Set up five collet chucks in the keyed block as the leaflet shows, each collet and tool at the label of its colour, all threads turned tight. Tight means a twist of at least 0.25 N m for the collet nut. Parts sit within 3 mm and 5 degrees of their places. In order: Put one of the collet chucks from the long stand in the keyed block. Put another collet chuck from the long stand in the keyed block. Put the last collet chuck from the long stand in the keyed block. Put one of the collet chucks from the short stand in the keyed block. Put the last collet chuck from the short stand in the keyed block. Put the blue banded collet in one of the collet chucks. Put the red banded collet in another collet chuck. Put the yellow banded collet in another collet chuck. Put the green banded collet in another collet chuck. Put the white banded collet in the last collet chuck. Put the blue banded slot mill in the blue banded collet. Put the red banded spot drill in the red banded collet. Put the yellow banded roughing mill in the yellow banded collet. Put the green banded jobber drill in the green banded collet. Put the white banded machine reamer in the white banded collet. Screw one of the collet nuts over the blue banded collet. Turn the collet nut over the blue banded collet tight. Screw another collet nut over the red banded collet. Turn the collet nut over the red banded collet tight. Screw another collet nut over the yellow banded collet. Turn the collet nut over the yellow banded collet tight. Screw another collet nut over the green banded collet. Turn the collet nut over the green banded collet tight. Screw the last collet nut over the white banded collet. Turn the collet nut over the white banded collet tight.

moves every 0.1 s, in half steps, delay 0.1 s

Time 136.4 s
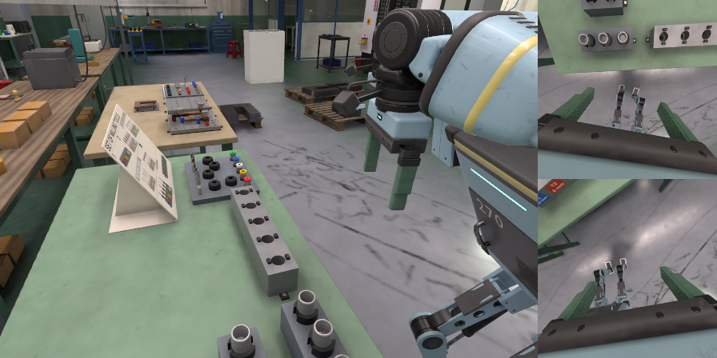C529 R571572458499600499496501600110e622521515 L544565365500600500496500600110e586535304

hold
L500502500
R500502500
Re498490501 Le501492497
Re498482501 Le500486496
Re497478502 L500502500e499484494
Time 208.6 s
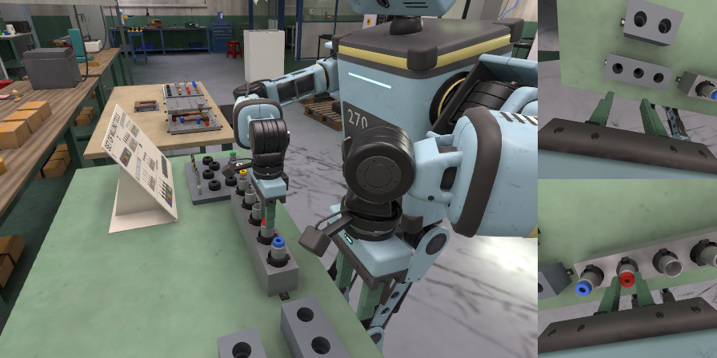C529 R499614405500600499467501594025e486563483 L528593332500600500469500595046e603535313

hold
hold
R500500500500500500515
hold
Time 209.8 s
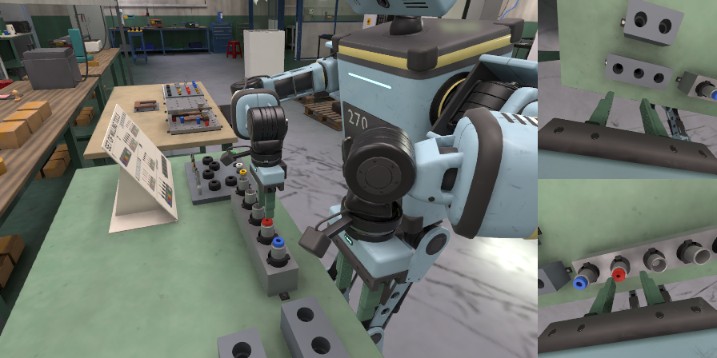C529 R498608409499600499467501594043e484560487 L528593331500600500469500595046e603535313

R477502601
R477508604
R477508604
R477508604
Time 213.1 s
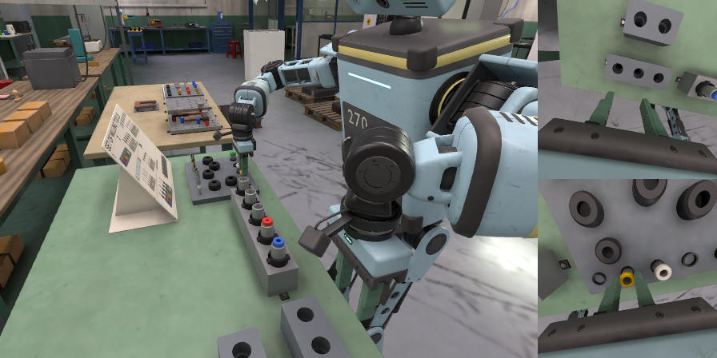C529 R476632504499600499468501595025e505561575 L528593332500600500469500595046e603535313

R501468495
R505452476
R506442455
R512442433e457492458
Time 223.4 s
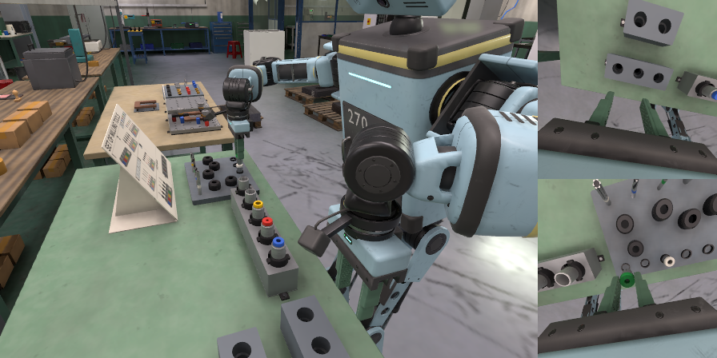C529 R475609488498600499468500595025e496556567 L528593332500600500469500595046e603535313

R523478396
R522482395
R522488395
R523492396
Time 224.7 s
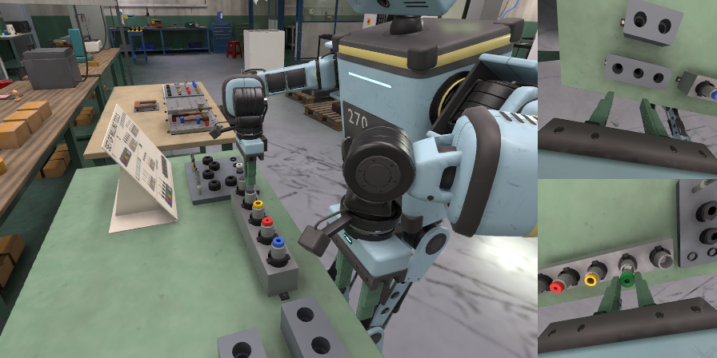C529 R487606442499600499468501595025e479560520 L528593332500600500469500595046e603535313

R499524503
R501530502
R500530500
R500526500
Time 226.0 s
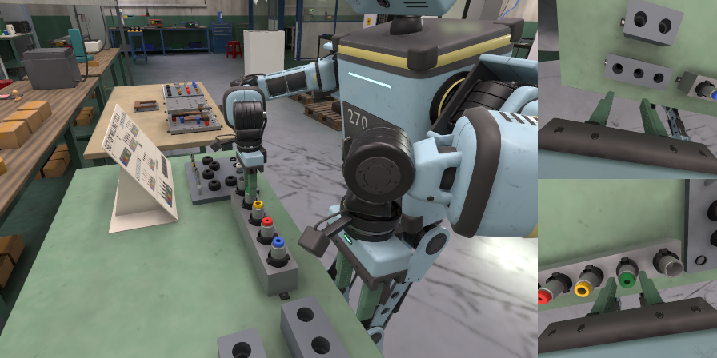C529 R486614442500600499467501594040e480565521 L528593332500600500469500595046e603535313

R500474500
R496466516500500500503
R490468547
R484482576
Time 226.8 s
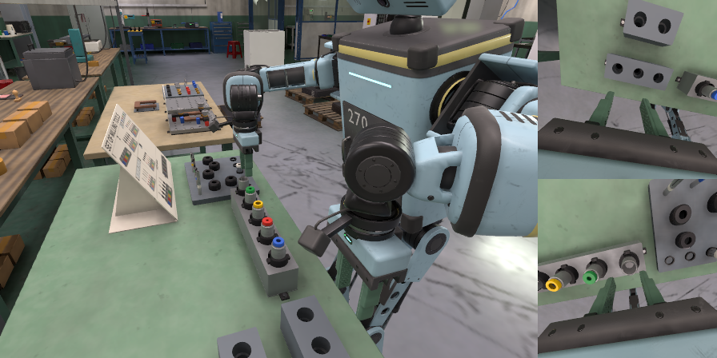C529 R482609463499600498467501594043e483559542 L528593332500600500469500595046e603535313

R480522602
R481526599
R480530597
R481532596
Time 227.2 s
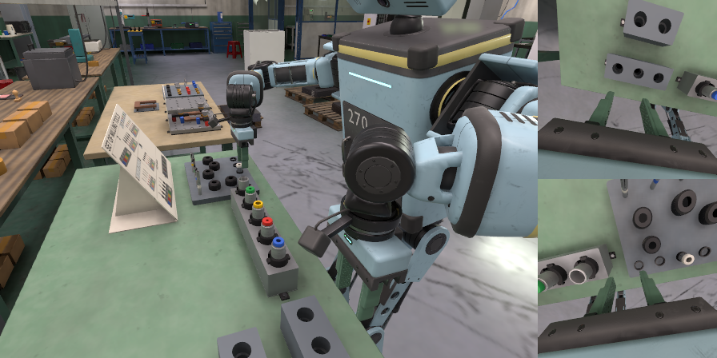C529 R477614485499600498467501594043e494559562 L528593332500600500469500595046e603535313

R482532598
R482532593
R482534589
R486532572503500501500
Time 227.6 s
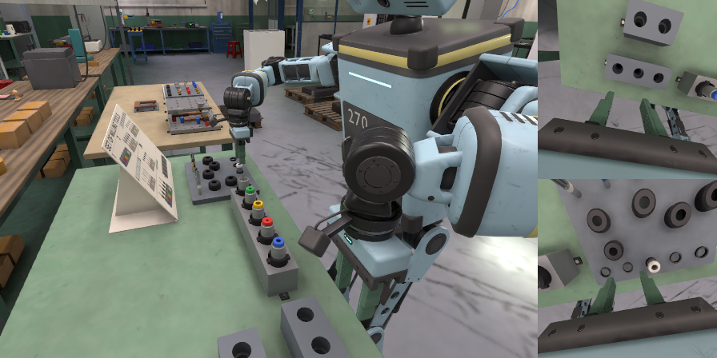C529 R473621506500600498467501594043e506557577 L528593332500600500469500595046e603535313

R490528547
R495520524
R498508508
hold
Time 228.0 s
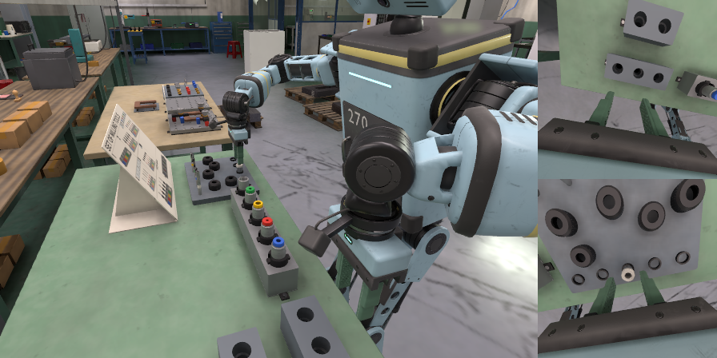C529 R471627518499600499467500594043e512555582 L528593332500600500469500595046e603535313

hold
R502510499
R503520498
R503524501
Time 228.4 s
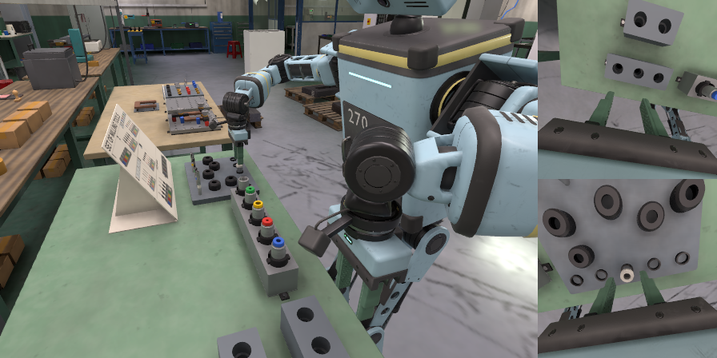C529 R471628518499600500467500594043e512556582 L528593332500600500469500595046e603535313

R500520500498500501500
R500512500
hold
hold
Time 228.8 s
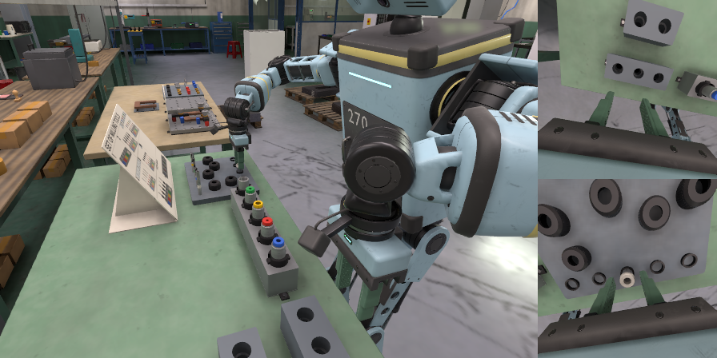C529 R471632518499600499467501594043e512557582 L528593332500600500469500595046e603535313

R502500499500500500460
R502500499500500500460
R500500500500500500464
hold
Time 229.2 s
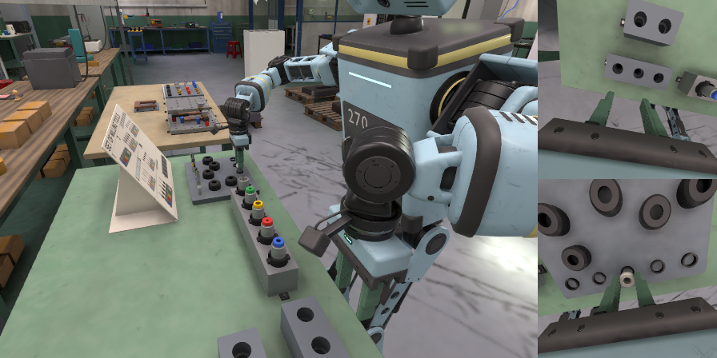C529 R471632518499600499467501594025e512557582 L528593332500600500469500595046e603535313

R500498500
R500486500
R500470496
R502458476
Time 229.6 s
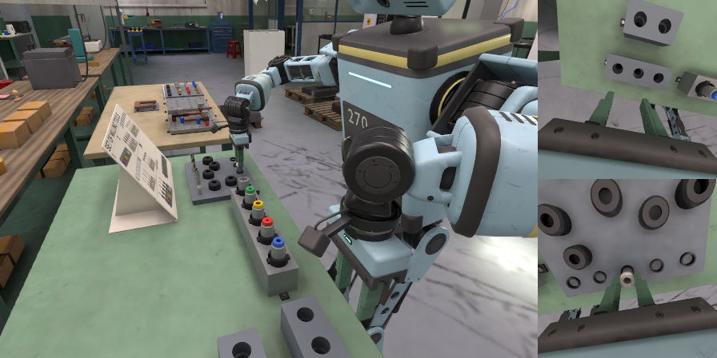C529 R471630518499600499467501594025e512557582 L528593332500600500469500595046e603535313

R505450453e474492483
R509450432
R510456418
R514460411499502498500
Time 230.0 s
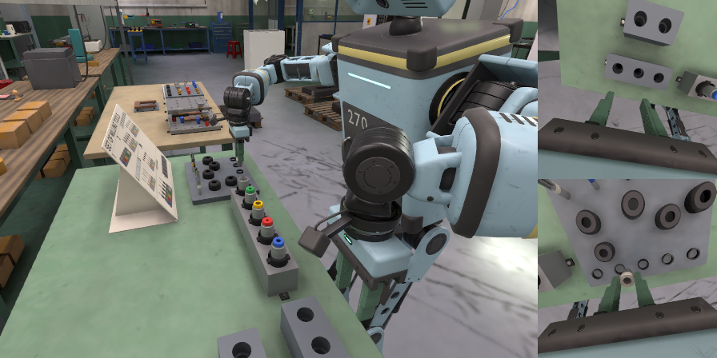C529 R473620506499600499467500594025e507555578 L528593332500600500469500595046e603535313

R514460411
R514462411
R513462410
R513462410
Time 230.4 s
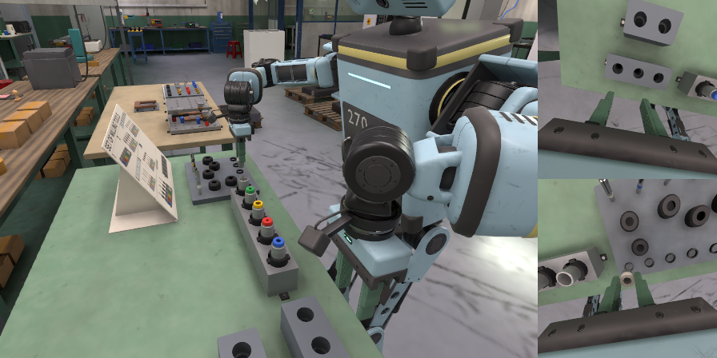C529 R476611487499600499468501595025e495558565 L528593332500600500469500595046e603535313

R514464411e454492420
R511472415
R511482422
R509498444
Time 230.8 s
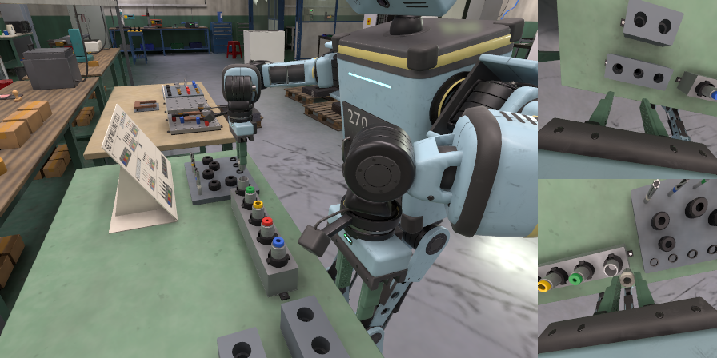C529 R479604469499600499468501595025e485557548 L528593332500600500469500595046e603535313

R506508466
R503510485
hold
hold
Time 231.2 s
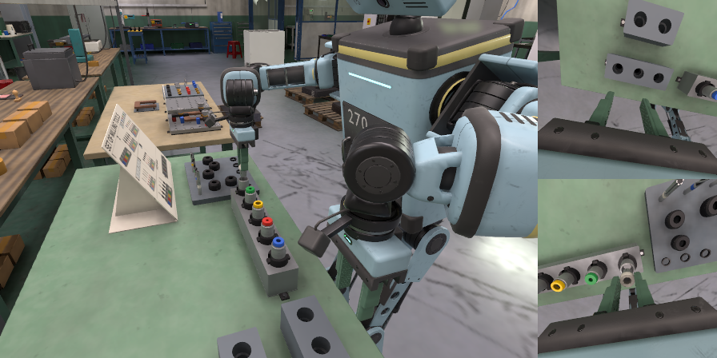C529 R480605461499600499468501595025e482558539 L528593332500600500469500595046e603535313

hold
R500512500
R498526501500498500500
R498532501
R500532500501500502500
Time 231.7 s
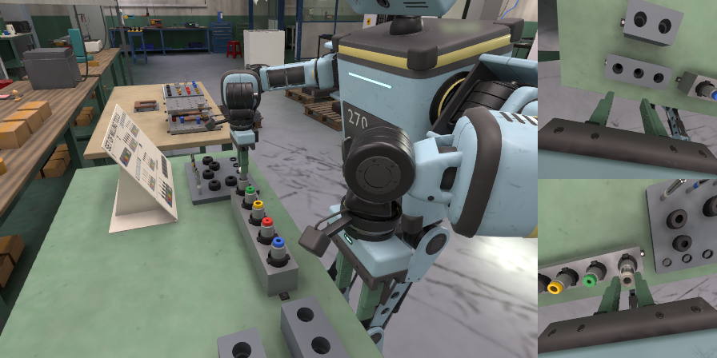C529 R480608461499600499467501594025e482559539 L528593332500600500469500595046e603535313

R500526500
R500518500
R500510500
hold
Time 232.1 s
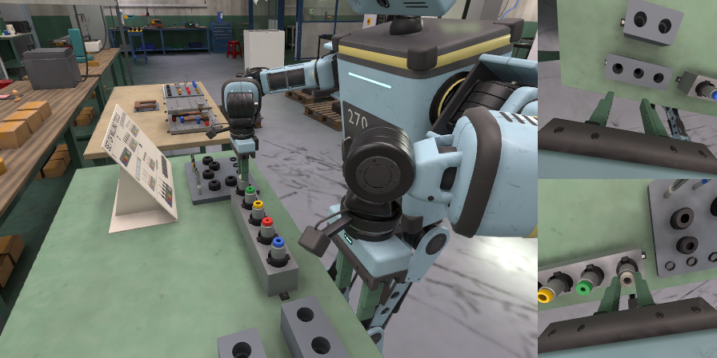C529 R480614461499600499467501594025e483562539 L528593332500600500469500595046e603535313

hold
R500500500
hold
hold
hold
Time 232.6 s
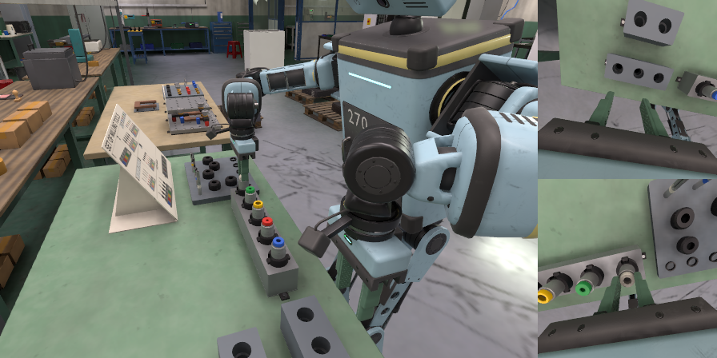C529 R480614461499600499467501594025e483562539 L528593332500600500469500595046e603535313

R500500500500500500515
hold
hold
hold
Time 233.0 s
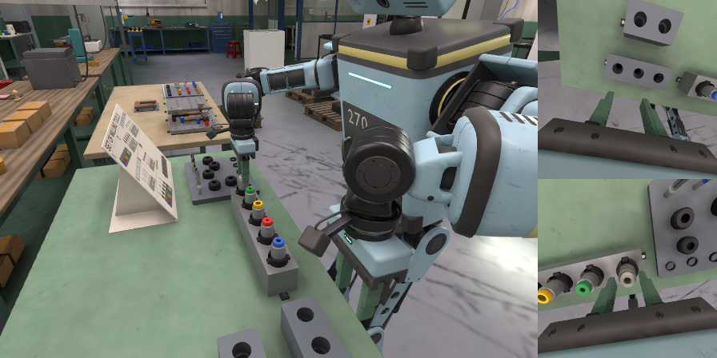C529 R480614461499600499467501594040e483562539 L528593332500600500469500595046e603535313

R500496500
R500482500
R490470506500500500487
R465468523
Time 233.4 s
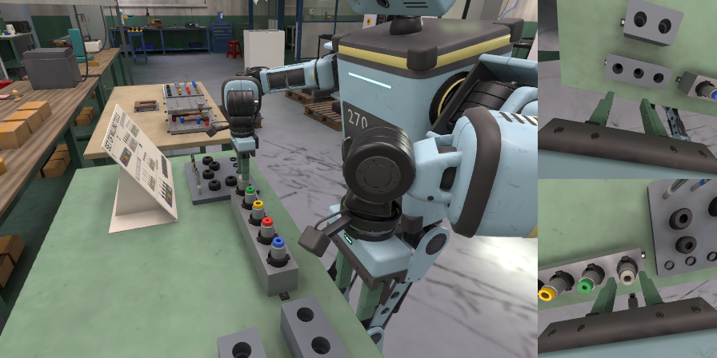C529 R480611461499600499467501594040e483561539 L528593332500600500469500595046e603535313

R442476540
R427492554
R418506559
R417512560
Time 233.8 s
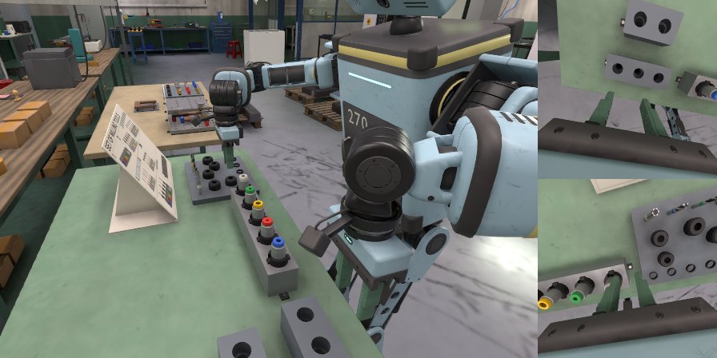C529 R466607470499600499467501594027e484558545 L528593332500600500469500595046e603535313

R417512560
R417512560
R418514559
R425522555
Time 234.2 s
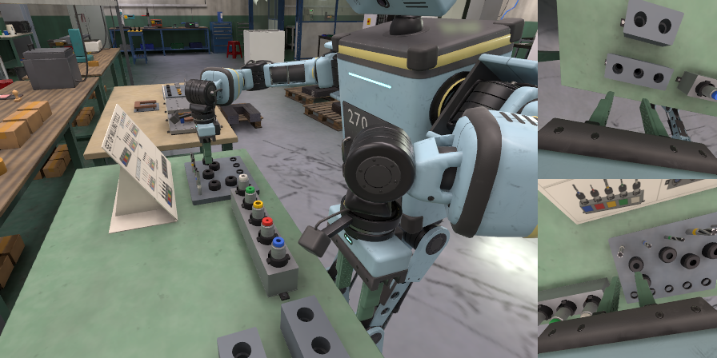C529 R450610481499600499467501594027e487557551 L528593332500600500469500595046e603535313

R442528543
R466532524
R487528510
R497516502
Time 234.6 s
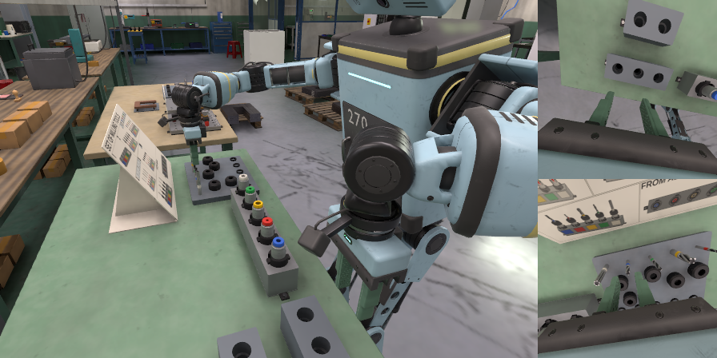C529 R437616491499600499467501594027e487559551 L528593332500600500469500595046e603535313

hold
hold
R502516499
R502534499
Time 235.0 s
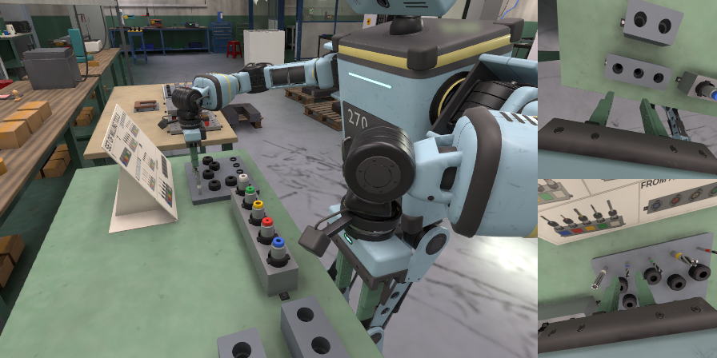C529 R436618491499600499467501594027e487559551 L528593332500600500469500595046e603535313

R502548499502500499500
R500552500
R500548500
R500536500
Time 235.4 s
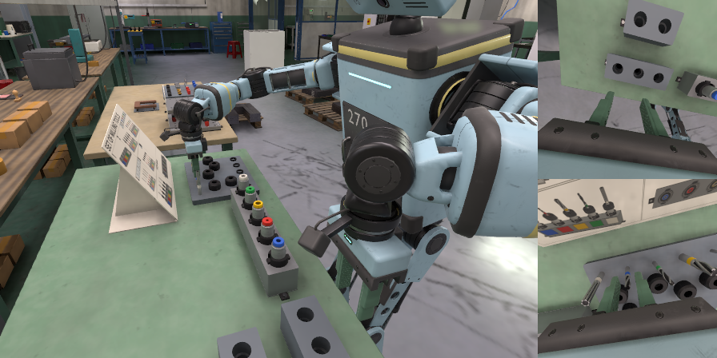C529 R437627491500600500467500594027e487563550 L528593332500600500469500595046e603535313

R502520499
hold
hold
R500500500500500500473
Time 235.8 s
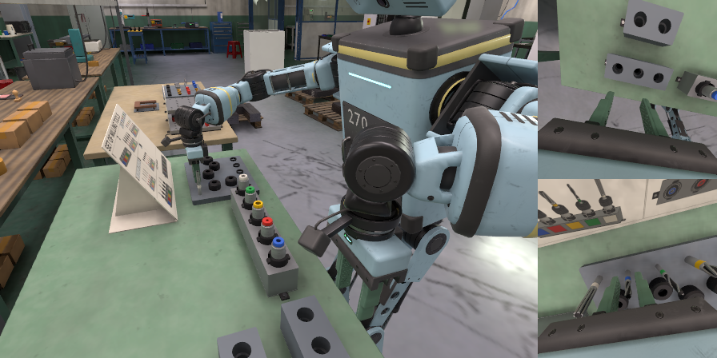C529 R437632490499600500467500594027e487565549 L528593332500600500469500595046e603535313

hold
hold
R500500500
R500496500
R500482500
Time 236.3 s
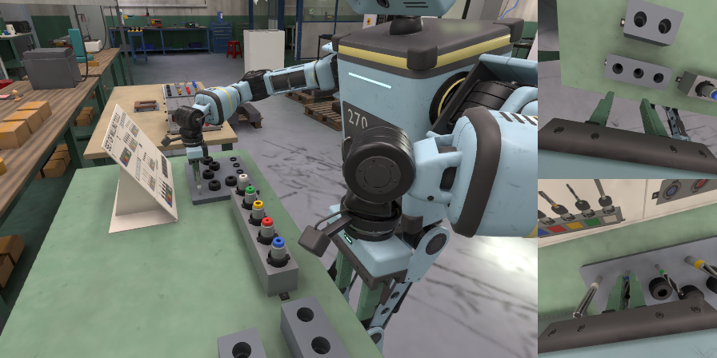C529 R437632490499600500467500594009e487565549 L528593332500600500469500595046e603535313

R499464498
R501440495
R506420487
R513408479
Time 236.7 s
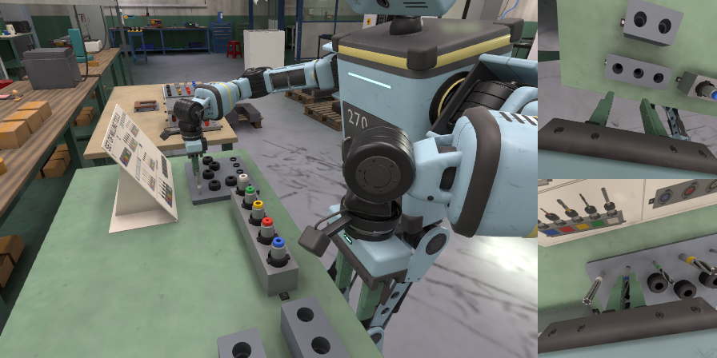C529 R437624490499600500467500594009e487562550 L528593332500600500469500595046e603535313

R520408467499500498500
R533424449e486468480
R545448430e484476468
R553472416
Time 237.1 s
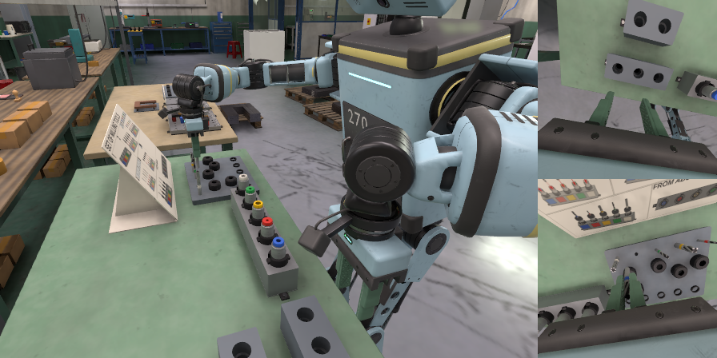C529 R442605483499600499467501594009e485555548 L528593332500600500469500595046e603535313

R556486412
R558492411
R558492411
R558494411
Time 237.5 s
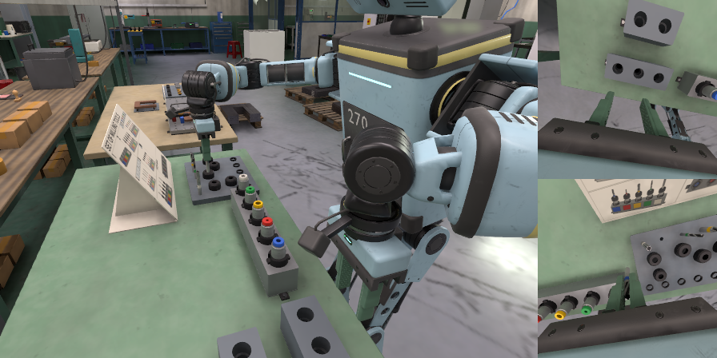C529 R454601464500600500467500594009e481554537 L528593332500600500469500595046e603535313

R558494411
R557492410
R557492410
R558494411
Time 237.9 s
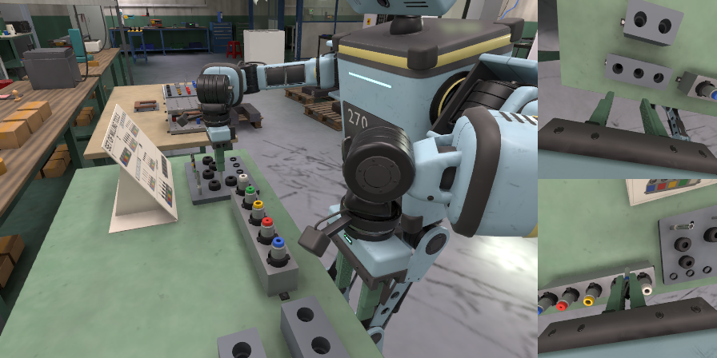C529 R467599444500600500467500594009e478555521 L528593332500600500469500595046e603535313

R558494411
R558494411500500500500
R558494411
R558492411
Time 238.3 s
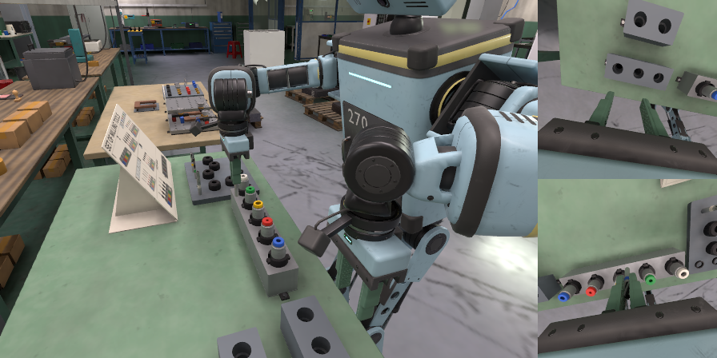C529 R481598425500600500467500594009e479554502 L528593332500600500469500595046e603535313

R556492412
R558492411
R558492411
R555494415
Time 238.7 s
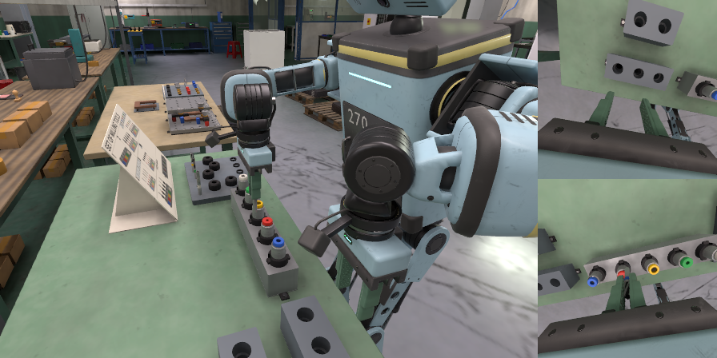C529 R494596405500600500467500594009e485552482 L528593332500600500469500595046e603535313

R551498424
R537504444
R521510465
R509508483
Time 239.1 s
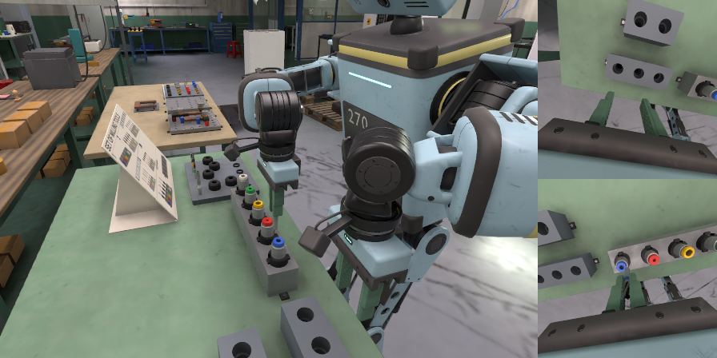C529 R505596389500600500467500594009e494550466 L528593332500600500469500595046e603535313

hold
hold
R501512502
R501524502
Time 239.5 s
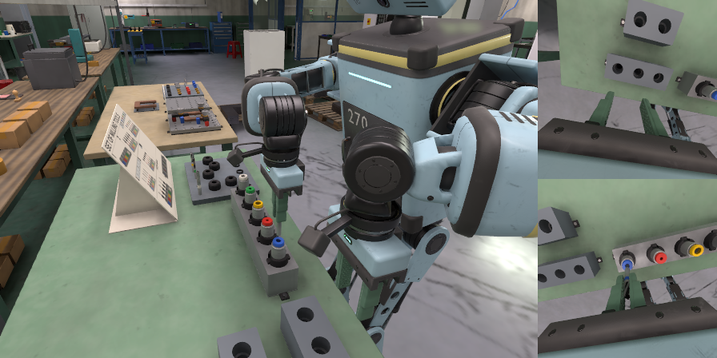C529 R506597387500600500467500594009e496551464 L528593332500600500469500595046e603535313

R500528500
R500526500498500501500
R500532500
R500538500
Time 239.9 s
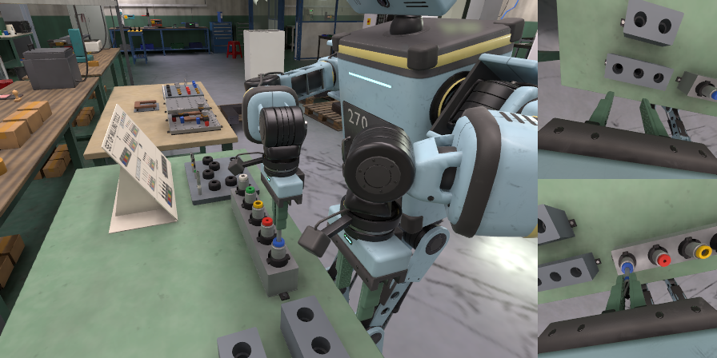C529 R506602387500600499467501594009e495554465 L528593332500600500469500595046e603535313

R500532500
R500522500
R500510500
hold
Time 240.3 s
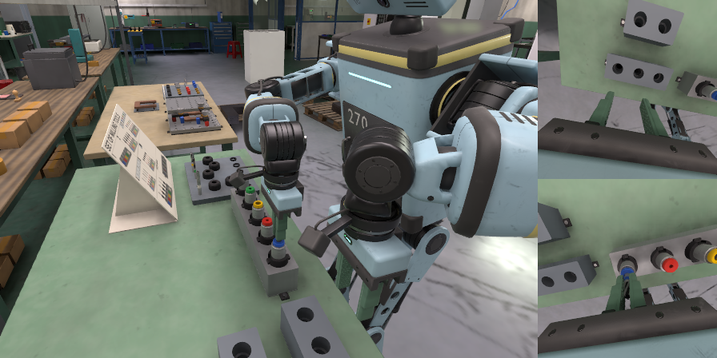C529 R506609387500600499467501594009e496557465 L528593332500600500469500595046e603535313

hold
R500502500500500500515
hold
hold
